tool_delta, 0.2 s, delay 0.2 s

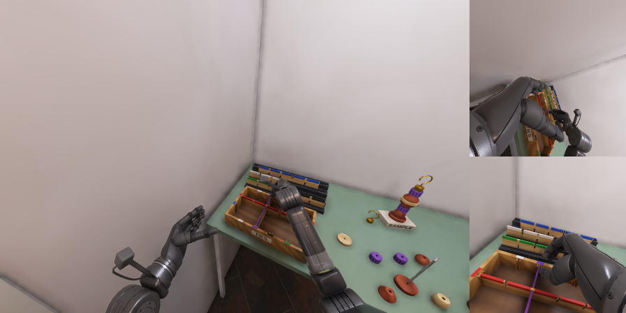R 182 517 553, -23 87 44, 57 -25 79, 19, tips 15 29 124, 23 63 125, 5 63 125, -10 41 61, -21 38 57. L -84 389 304, 83 -13 54, 49 -26 -83, 96, tips 15 12 123, 21 -106 124, 4 -106 125, -13 -107 122, -28 -104 102. Base. Camera 1488, 0 50 86, 100 0 0

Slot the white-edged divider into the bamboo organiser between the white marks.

R553584533485500499501t500500501i500501500m500500500r500500503l501500502 L500499501 B500500500
